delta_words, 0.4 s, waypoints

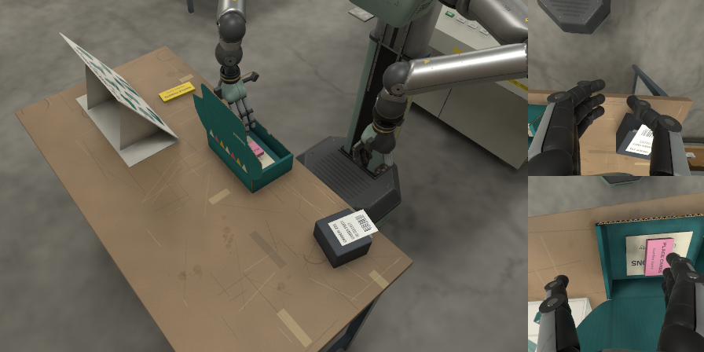R -94 933 973, -1 100 1, 61 1 -79, 126, tips 0 -81 142, 23 78 145, 0 77 145, -23 78 144. L 317 922 761, 0 100 0, 63 0 -78, 31, tips 0 25 145, 23 -24 146, 0 -24 146, -23 -24 146. Base. Camera 1053, 1 79 61, 100 -1 0

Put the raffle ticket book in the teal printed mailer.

R left 51 up 1 away 81 tipaway 0 close 15t500511503i500482502m500482502r500482502 L right 1 near 1 open 1t500500500i500500500m500499501r500500500 B500500500
